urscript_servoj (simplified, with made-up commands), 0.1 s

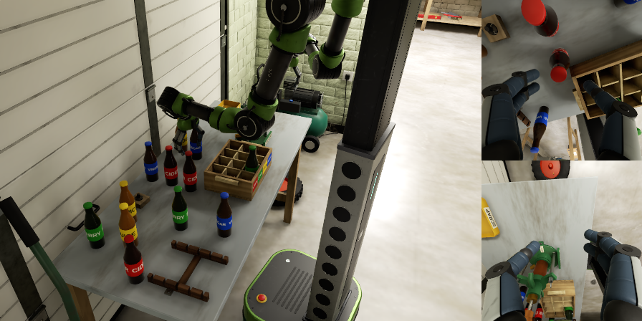R joints 52 15 82 36 -80 113, 447 -580 243, 0 0 -100, -97 -24 0, 68, tips 0 -43 145, 12 42 147, -12 42 147. L joints 0 10 83 39 -102 79, 509 153 209, 0 0 -100, -27 -96 0, 68, tips 0 43 146, 12 -42 147, -12 -42 147. Torso joints 837. Base. Camera -341 1167 1040, 43 -71 -56, -85 -53 2
right: servoj([0.9023, 0.2600, 1.4252, 0.6350, -1.3905, 1.9789])
right: rq_move(118)
right: set_thumb([0.000, -0.043, 0.145])
right: set_index([0.012, 0.042, 0.147])
right: set_middle([-0.012, 0.042, 0.147])
left: servoj([0.0038, 0.1745, 1.4404, 0.6877, -1.7828, 1.3855])
left: rq_move(118)
left: set_thumb([0.000, 0.043, 0.146])
left: set_index([0.012, -0.042, 0.147])
left: set_middle([-0.012, -0.042, 0.147])
set_torso([0.837])
set_base([0.000, 0.000, 0.0000])

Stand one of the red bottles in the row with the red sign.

right: rq_move(117)
left: servoj([0.0124, 0.1879, 1.4189, 0.6817, -1.7833, 1.3694])
left: rq_move(117)
